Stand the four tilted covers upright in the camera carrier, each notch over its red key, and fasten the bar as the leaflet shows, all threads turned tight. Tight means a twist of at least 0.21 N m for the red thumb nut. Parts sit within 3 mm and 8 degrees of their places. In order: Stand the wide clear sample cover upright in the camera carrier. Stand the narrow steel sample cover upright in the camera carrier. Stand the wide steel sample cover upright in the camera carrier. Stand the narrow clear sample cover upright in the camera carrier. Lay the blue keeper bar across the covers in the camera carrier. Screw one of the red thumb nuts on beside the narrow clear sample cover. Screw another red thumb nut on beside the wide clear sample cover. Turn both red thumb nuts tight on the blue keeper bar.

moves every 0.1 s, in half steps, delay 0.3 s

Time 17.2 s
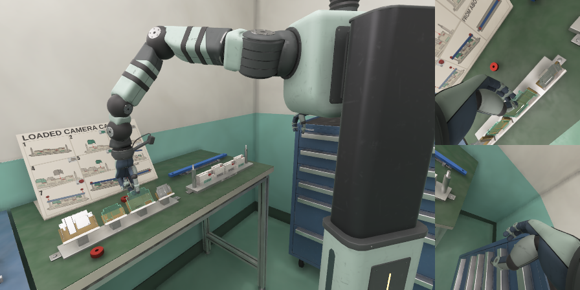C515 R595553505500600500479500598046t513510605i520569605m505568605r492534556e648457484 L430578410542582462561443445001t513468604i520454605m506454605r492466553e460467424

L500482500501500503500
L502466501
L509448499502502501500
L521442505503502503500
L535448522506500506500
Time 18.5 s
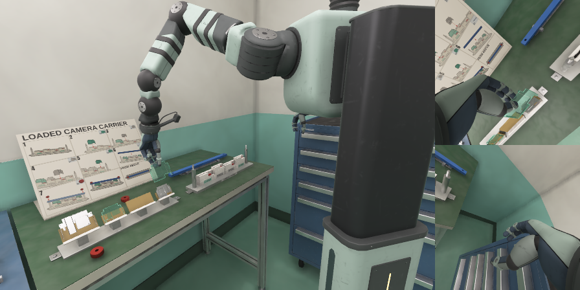C515 R595553505500600500479500598046t513510605i520569605m505568605r492534556e648457484 L446561430528593475568463437001t513468604i520454605m505455605r492465550e477447437

L564490579517500518500
L566496573515500518500
L569512551514500515500
L575532521511500512500
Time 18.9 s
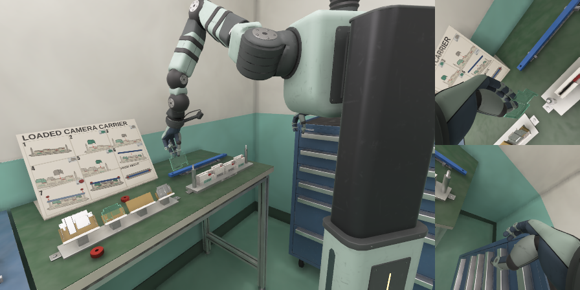C515 R595553505500600500479500598046t513510605i520569605m505568605r492534556e647457484 L457559447516598486572479434001t513468604i520454605m505455605r492465550e492443447

L570542500508500509500
L558540490506500506500e568562536
L539530490505500504500e537544521
L517514493e512520508
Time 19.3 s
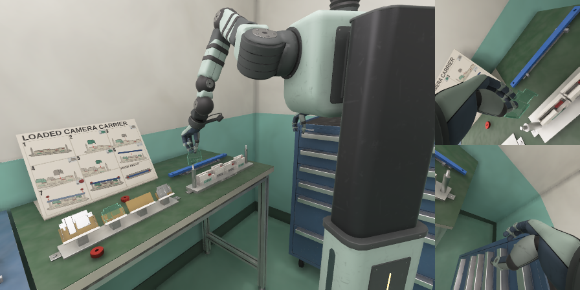C515 R596553505500600500479500598046t513510605i520569605m505568605r492534556e647457484 L474561462503600497573496432001t513468604i520454605m505455605r492465550e512448458

Le501502503
hold
hold
hold
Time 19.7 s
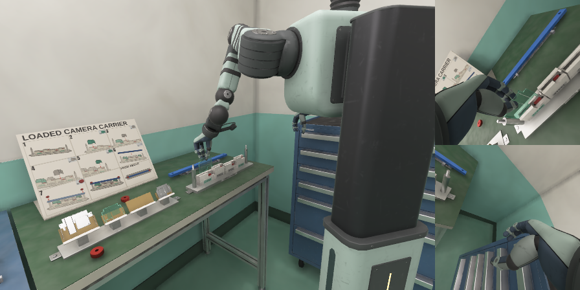C515 R596553505500600500479500598046t513510605i520569605m505568605r492534556e647456484 L483568461500600500573500432001t513468604i520454605m505455605r492465550e521457464

hold
hold
L499500497
L497500497
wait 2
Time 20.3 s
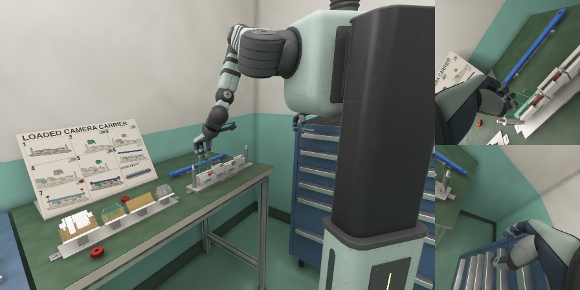C515 R596553505500600500479500598046t513510605i520569605m505568605r492534556e647456484 L483568461500600500573500432001t513468604i520454605m505455605r492465550e521457464

hold
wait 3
L503502499499502508500e515508505
L506506502497506516500e527522507
L507506504496508518500e531526508
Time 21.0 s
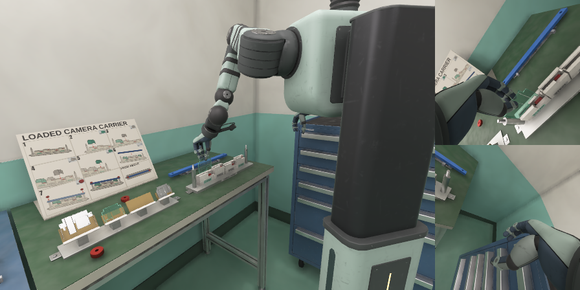C515 R596553505500600500479500598046t513510605i520569605m505568605r492534556e647456484 L483568461500600500573500432001t513468604i520454605m505455605r492465550e520457464

L507506504499506516500e525528508
L506508502501504511500e508524507
L502508501e491512503
L499508497e480504502
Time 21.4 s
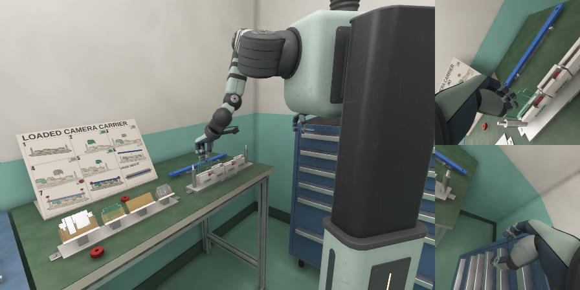C515 R596553505500600500479500598046t513510605i520569605m505568605r492534556e647457484 L483569462490599498570506429001t513468604i520454605m505455605r492465550e525461465

L499508497e478504501
L503506499
L504504501
L501504498503500497500
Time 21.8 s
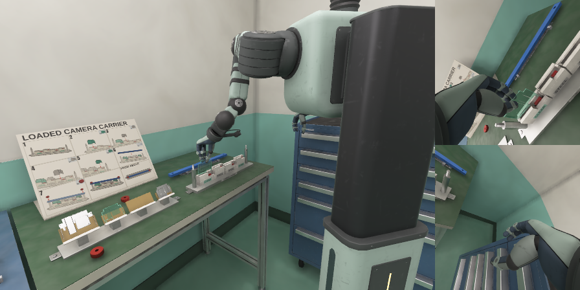C515 R596553505500600500479500598046t513510605i520569605m505568605r492534556e648457484 L484571462486599499569509428001t513468604i520454605m505455605r492465550e524464466

L497506495506500494500
L494512494506500494500
L494516494506500494500
L497518495
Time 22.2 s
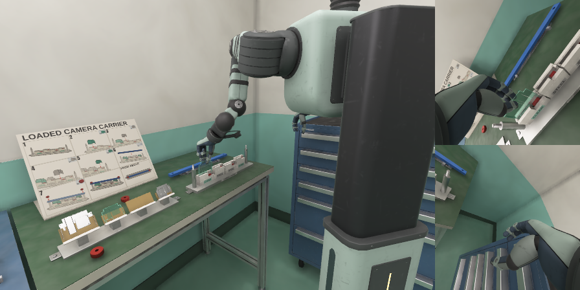C515 R596553505500600500479500598046t513510605i520569605m505568605r492534556e647457484 L484572462488599500569509428001t513468604i520454605m505455605r492465550e522465466

L501518496
L503512499
hold
hold
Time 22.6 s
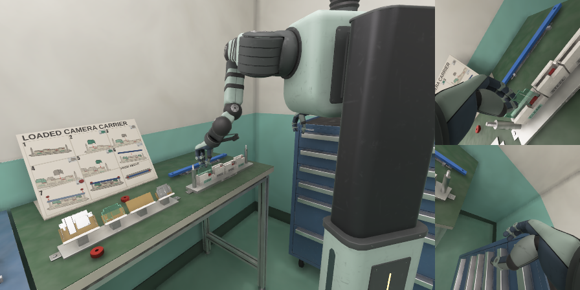C515 R595553505500600500479500598046t513510605i520569605m505568605r492534556e647457484 L483575462491600503570509429001t513468604i520454605m505455605r492465550e518469466

hold
Lt500496499
Lt500499500i500501500m500501500
Lt500501500i500499500m500499500
hold
Lt500501500i500499500m500499500
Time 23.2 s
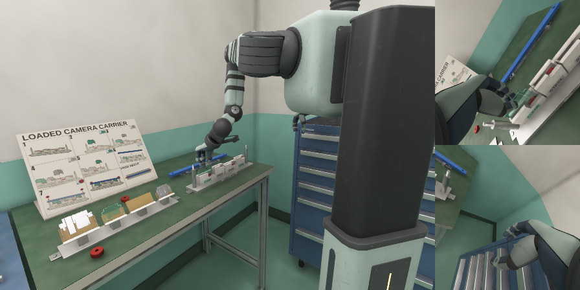C515 R596553505500600500479500598046t513510605i520569605m505568605r492534556e647457484 L483577462491600504570509429002t513469604i520454605m505455606r492465550e518470466

Lt500501500i500498500m500499500
Lt500503500i500497500m500497500
Lt500507500i500493500m500491500r500500502
Lt500505500r500501503
Lr500501504
Li500498500r500501503
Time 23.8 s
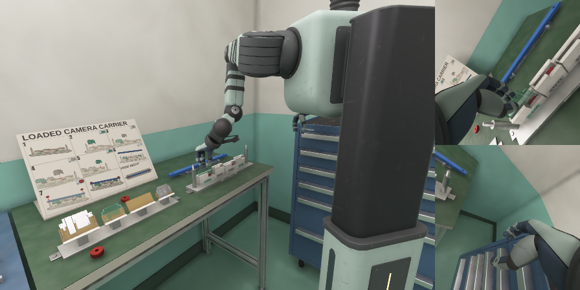C515 R596553505500600500479500598046t513510605i520569605m505568605r492534556e647457484 L483577462491600503570509429007t513472604i520451605m505452606r492465550e518471466

Lr500500502
Lr500500502
Lr500500501
hold
hold
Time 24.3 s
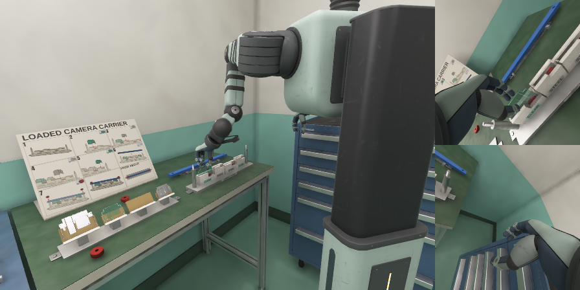C515 R596553505500600500479500598046t513510605i520569605m505568605r492534556e647457484 L483577462491600503570509429018t513476604i520446605m505445606r492466555e518471466

L499484497
L491470495499500497500
L472460490494498494500
L453458484489498488500
L436462478484498480500
L421470471480498477500
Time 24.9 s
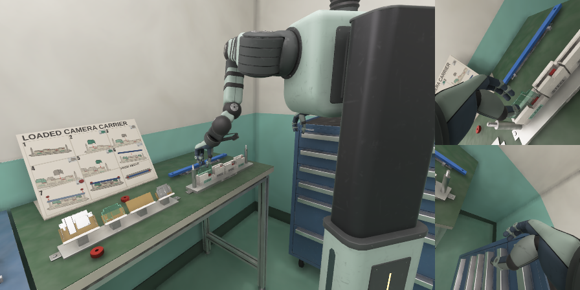C515 R596553505500600500479500598046t513510605i520569605m505568605r492534556e647457484 L482574462492600503570508429018t513476604i520446605m505445606r492466555e516466466

L421484459479500474500
L427500446478500471500
L435514436476498471500
L437522430474496472500
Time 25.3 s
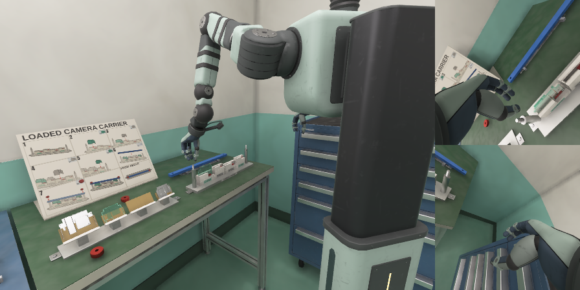C515 R595553505500600500479500598046t513510605i520569605m505568605r492534556e648457484 L469566457503600492571492430018t513476604i520446605m505445606r492466555e494448452

L438524426474496472500
L439524429477496473500
L451520439480496477500
L465514454485498482500
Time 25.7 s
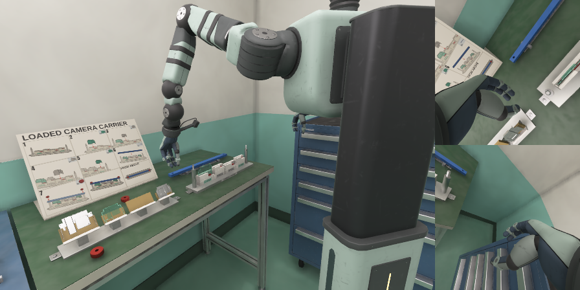C515 R595553505500600500479500598046t513510605i520569605m505568605r492534556e648457484 L454569443525593475568464436018t513476604i520446605m505445606r492466555e479449441

L483506475492498491500
hold
hold
hold
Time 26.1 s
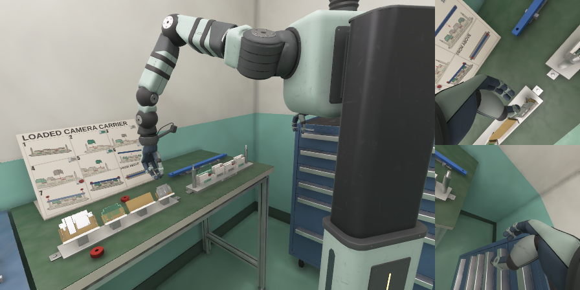C515 R595553505500600500479500598046t513510605i520569605m505568605r492534556e648457484 L443573430541583462561444444018t513476604i520446605m505445606r492466555e469457434

hold
hold
L504508493
L508516488501500503500
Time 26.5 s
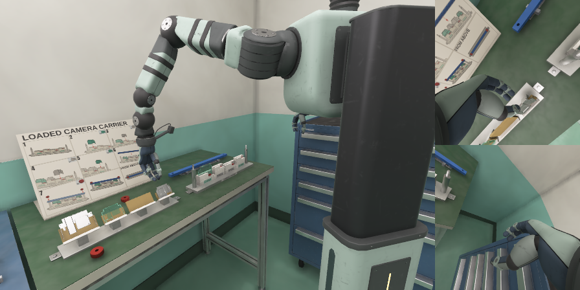C515 R595553505500600500479500598046t513510605i520569605m505568605r492534556e648457484 L443573429543582462561443445018t513476604i520446605m505445606r492466555e468457434

L513522485503500503500
L515524486
L513520487
L510514491
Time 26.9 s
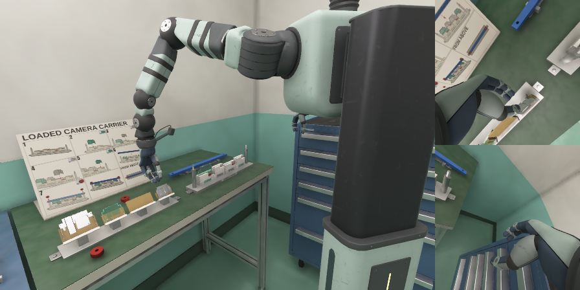C515 R595553505500600500479500598046t513510605i520569605m505568605r492534556e647457484 L443575428542582462561443445018t513476604i520446605m505445606r492466555e468459434

L506506496
L503502497
hold
hold
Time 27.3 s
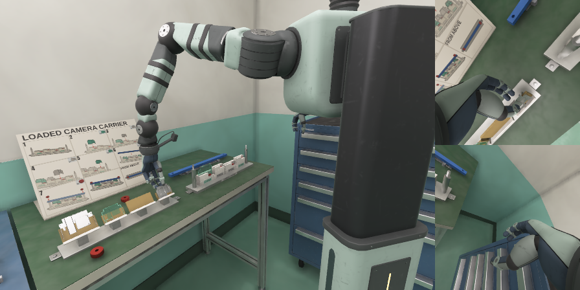C515 R595553505500600500479500598046t513510605i520569605m505568605r492534556e648457484 L445580425541583463561444444018t513476604i520446605m505445606r492466555e466462433

hold
hold
L503496499
L504496499
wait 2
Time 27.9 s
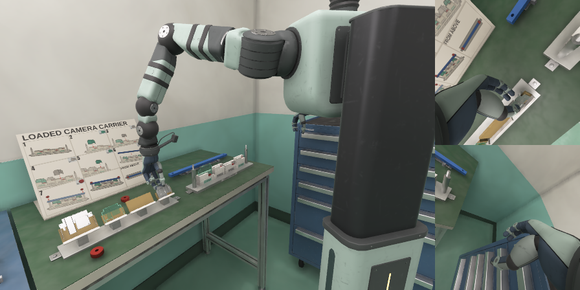C515 R595553505500600500479500598046t513510605i520569605m505568605r492534556e648457484 L446580425541583463561444444018t513476604i520446605m505445606r492466555e466462433

hold
Lt500497500i500503500m500504499
Lt500495500i500505500m500506499
hold
Lt500495500i500505500m500505500
Lt500496500i500505500m500504500
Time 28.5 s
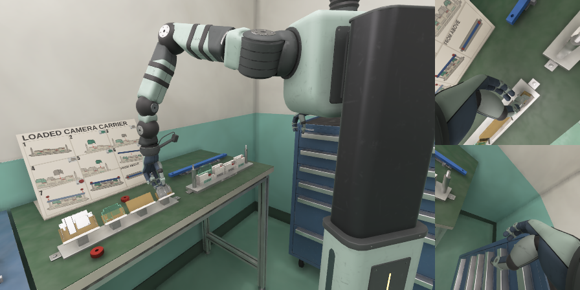C515 R595553505500600500479500598046t513510605i520569605m505568605r492534556e648457484 L446580425541583463561444444015t513475604i520447605m505447605r492466555e466462434

Lt500496500i500505500m500504500
Lt500495500i500505500m500505500
Lt500500499
Lt500496498i499502499m500501499
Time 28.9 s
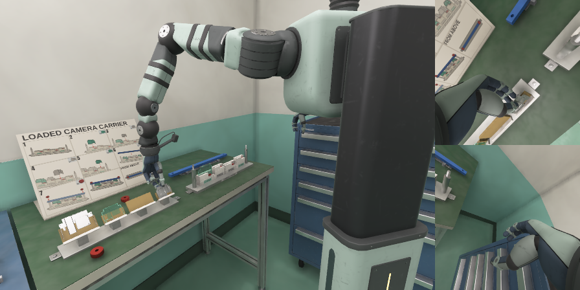C515 R595553505500600500479500598046t513510605i520569605m505568605r492534556e648457484 L446580425541583463561444444004t513469605i520453605m505453605r492466555e466462434

Lt501492497i498502498m500501498r500500498
Li499501499m500500499
Li499502499m500502499r500500497
Lt500494499i499504499
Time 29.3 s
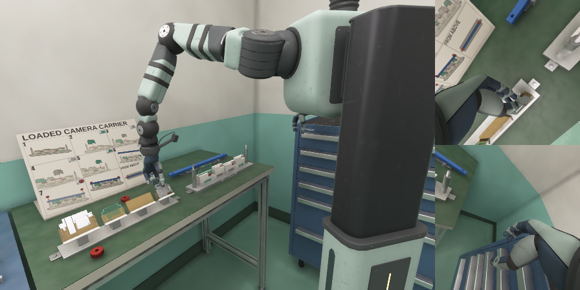C515 R595553505500600500479500598046t513510605i520569605m505568605r492534556e648457484 L446580425541583463561444444002t513470604i520455606m505455605r492466555e466462434

hold
Lt500495499r500500498
L501492498
L498482499
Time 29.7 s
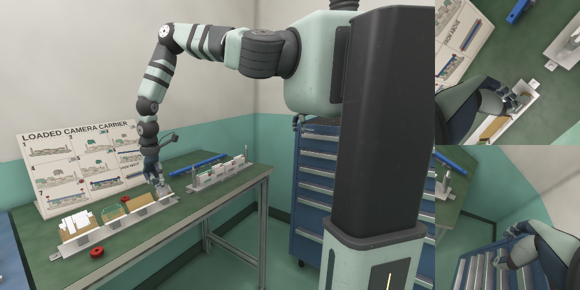C515 R595553505500600500479500598046t513510605i520569605m505568605r492534556e648457484 L446580425541583463561444444001t513468604i520454605m506454605r492466552e466462434

L502466501
L507448498502500501500t501494498i500503499r500499499
L515444507503500503500
L521452526506500506500e535460520
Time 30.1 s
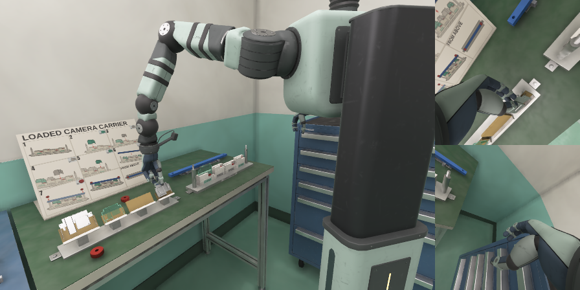C515 R595553505500600500479500598046t513510605i520569605m505568605r492534556e648457484 L445578425541583463561444444001t512468605i520455605m506454605r492466551e467461433

L524468554509500511500e541468529
L528484581510500514500
L534494594514500515500
L545498593515500518500
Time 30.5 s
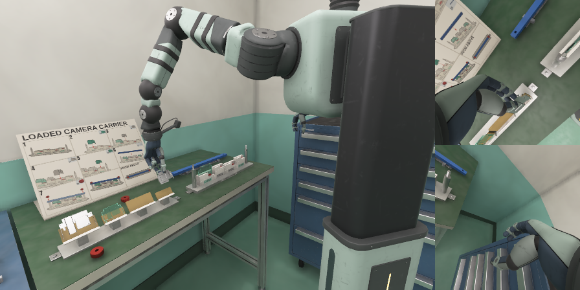C515 R595553505500600500479500598046t513510605i520569605m505568605r492534556e648457484 L448567429538586466563449442001t512468605i520455605m506454605r492465550e472451435

L557498587517500518500
R503498497 L568498580519500519500
L576498574519500519500
L579498573516500520500
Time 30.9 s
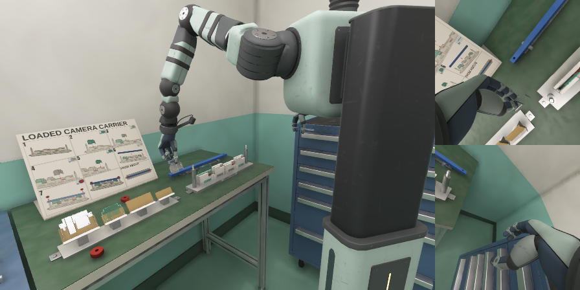C515 R595553505500600500479500598046t513510605i520569605m505568605r492534556e647457484 L456566450527593475569463438001t512468605i520455605m506454605r492465550e482448443

L579498573516500520500
L579500573519502519500
L578502556515502518500
L579506529512500515500
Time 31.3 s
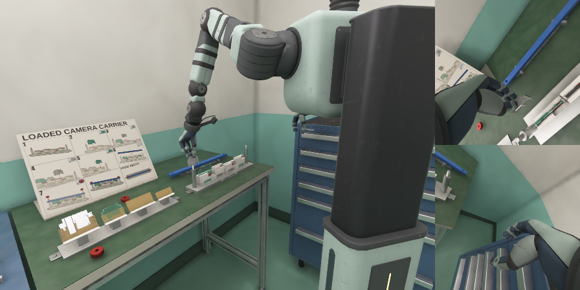C515 R595553505500600500479500598046t513510605i520569605m505568605r492534556e648456484 L472566468513598488573482434001t512468605i520455605m506454605r492465550e498447453

L574510500509498510500e566524518
L561510481507498504500e522520510
L539508477503500503500e500514506
Le497508503
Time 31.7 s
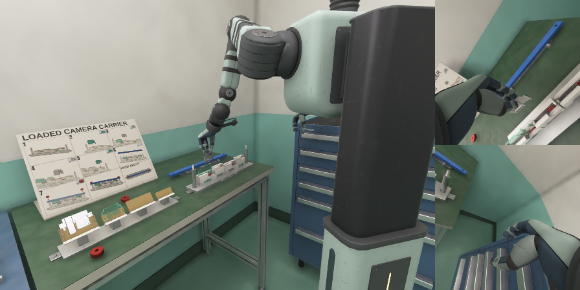C515 R596553505500600500479500598046t513510605i520569605m505568605r492534556e647456484 L489567479501600498573498432001t512468605i520455605m506454605r492465550e520451461

L501502496
L499500497
hold
hold
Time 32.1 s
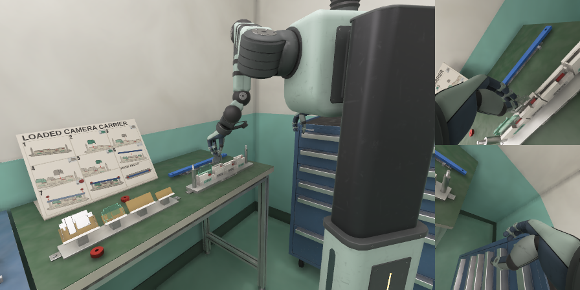C515 R596553505500600500479500598046t513510605i520569605m505568605r492534556e647456484 L496569476499600500574501432001t512468605i520455605m506454605r492465550e524454463

hold
hold
L497500497
hold
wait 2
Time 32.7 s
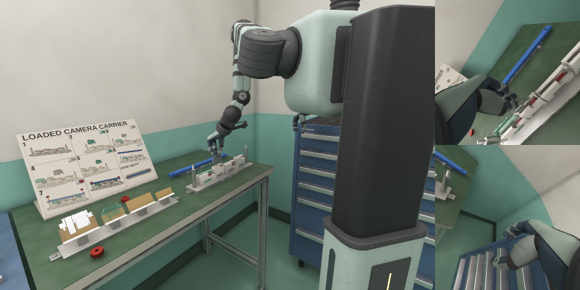C515 R596553505500600500479500598046t513510605i520569605m505568605r492534556e648456484 L496569476499600500574500432001t512468605i520455605m506454605r492465550e524454463

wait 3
L504502501499496504500
L506504502497492509500e520514504
L509504505498492512500e517518506
L507504504498494512500t502494498i499502499m499504498e513518506
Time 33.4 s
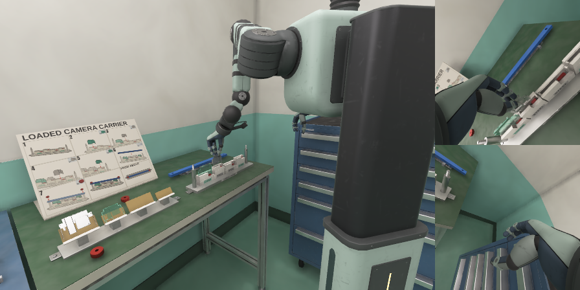C515 R596553505500600500479500598046t513510605i520569605m505568605r492534556e648456484 L496569476499600500574501433001t512468605i520455605m506454605r492465550e523454463

L504506501497496508500e503514505
L503508499e488512504
L501506498e484510503
L499506497e482510502
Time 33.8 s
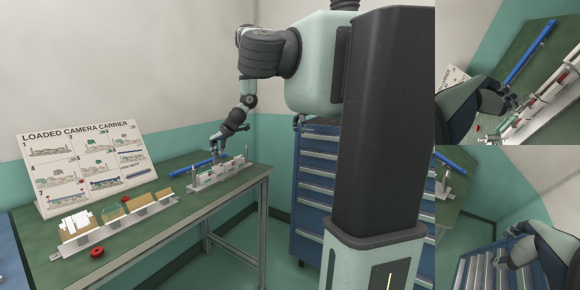C515 R596553505500600500479500598046t513510605i520569605m505568605r492534556e648456484 L497570477491600497577505437001t513468605i520454606m505454605r492465550e527457464

L500506500503500499500e489508502
L502504501m500502499e493506502
L501504498506500496500
L497506495509500492500
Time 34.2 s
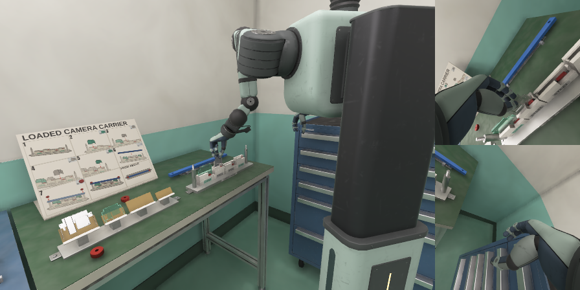C515 R596553505500600500479500598046t513510605i520569605m505568605r492534556e648457484 L497572477491600497578505437001t513468604i520454605m505454605r492465550e524459464

L494508492510500491500
L494510492509500492500
L497512495
L499510497501500498500t500495498
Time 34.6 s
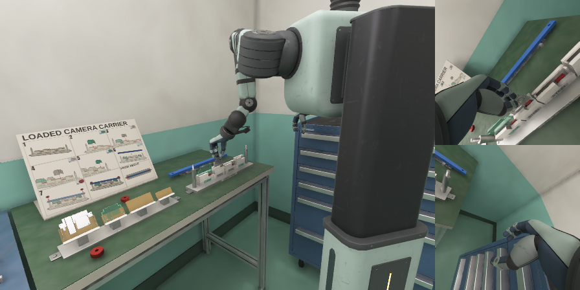C515 R596553505500600500479500598046t513510605i520569605m505568605r492534556e648457484 L497573477495600502578505437001t513468604i520454605m505454605r492465550e522461465

L501506498
hold
hold
Lt501496499
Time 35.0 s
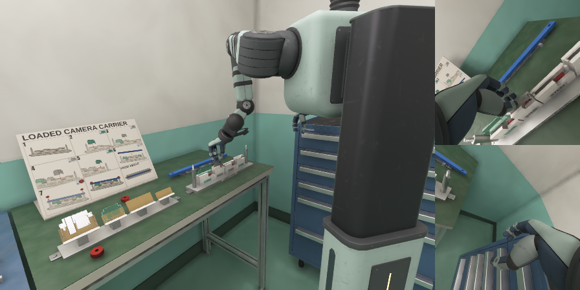C515 R596553505500600500479500598046t513510605i520569605m505568605r492534556e648456484 L497576476498600505578505437001t513468604i520454605m505454605r492465550e520463465

Lt500499500i500501500m500501500
Lt500501500i500499500m500499500
hold
Lt500501500i500499500m500499500
Lt500501500i500498500m500498500
Lt500503500i500497500m500497500
Lt500506500i500492500m500493500r500500502
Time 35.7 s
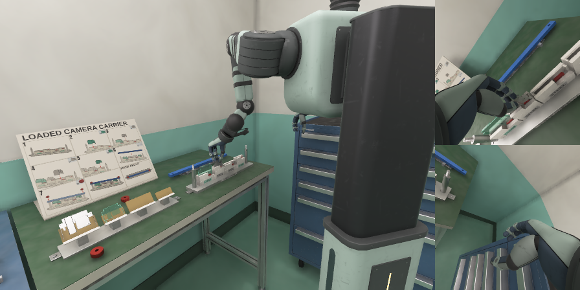C515 R596553505500600500479500598046t513510605i520569605m505568605r492534556e648456484 L497576476498600504578504437004t512470604i520453605m505453605r492465550e520463465

Lr500501504
Lr500501504
Lr500501503
Lr500500502
hold
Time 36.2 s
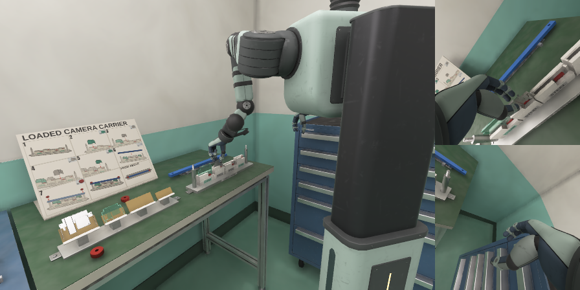C515 R596553505500600500479500598046t513510605i520569605m505568605r492534556e648456484 L497576476498600504578504437016t512475604i520446605m505446605r492466552e520463465

hold
L497486497r500500501
L492472491
L479466476497500497500
L460464461494500494500
L442470447492500491500
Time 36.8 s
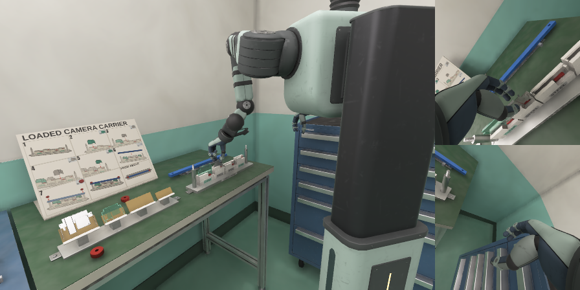C515 R596553505500600500479500598046t513510605i520569605m505568605r492534556e648457484 L496575476498600505578505437018t512476604i520445605m505445605r492466555e519462465

L429478434493502489500
L427480429491502489500
L427480429491502489500
L429482430491502489500
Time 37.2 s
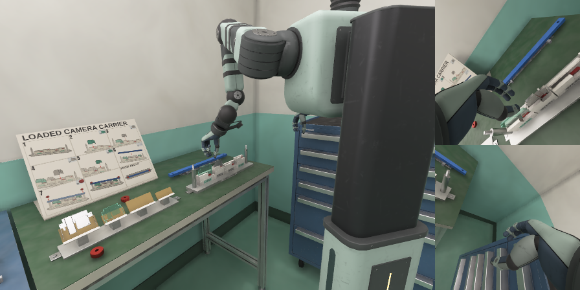C515 R596553505500600500479500598046t513510605i520569605m505568605r492534556e648456484 L489568469501600501578499437018t512476604i520445605m505445605r492466556e508452459

L429486430491502489500
L428494432491502489500
L428500432491502489500
L427504429491504490500
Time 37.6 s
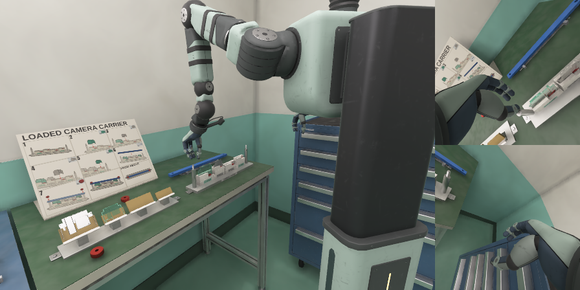C515 R595553505500600500479500598046t513510605i520569605m505568605r492534556e648457484 L472564453510599494577489437018t512476604i520445605m505445605r492466556e481444439

L427506429491502490500
L426506431491502490500
L426506431491502490500
L427508429489502490500
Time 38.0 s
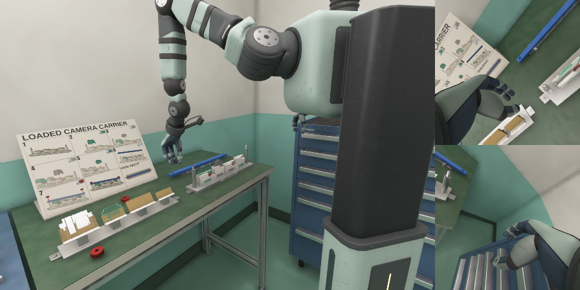C515 R595553505500600500479500598046t513510605i520569605m505568605r492534556e648457484 L456564438518598487575478437018t512476604i520445605m505445605r492466556e468442419

L427508429491502490500
L427506429491500490500
L427506429491500490500
L427508429491502490500
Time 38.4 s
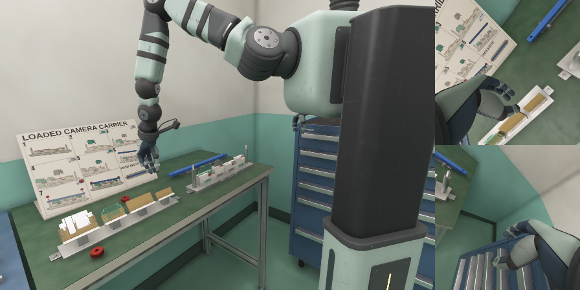C515 R595553505500600500479500598046t513510605i520569605m505568605r492534556e648457484 L440566422525595480571468438018t512476604i520445605m505445605r492466556e464445411

L426508431491502490500
L426508431490502492500
L427508429490502492500
L428508432491502490500
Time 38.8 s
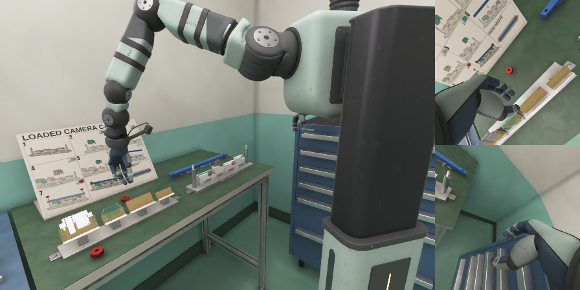C515 R595553505500600500479500598046t513510605i520569605m505568605r492534556e648457484 L424568406533591473568458440018t512476604i520445605m505445605r492466556e458453405

L431508435491502490500
L441506444492502493500
L456504460493500496500
L478500478
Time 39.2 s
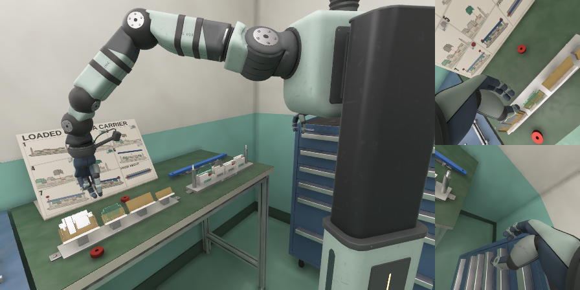C515 R595553505500600500479500598046t513510605i520569605m505568605r492534556e648457484 L408570391539586466563448442018t512476604i520445605m505445605r492466556e453466397

L494496492
hold
hold
hold
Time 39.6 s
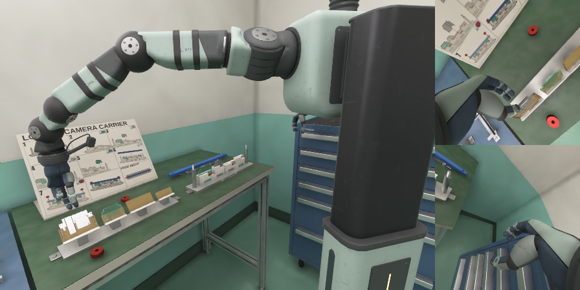C515 R595553505500600500479500598046t513510605i520569605m505568605r492534556e648457484 L398571381543582462561442445018t512476604i520445605m505445605r492466556e452478389

hold
hold
hold
L507494498
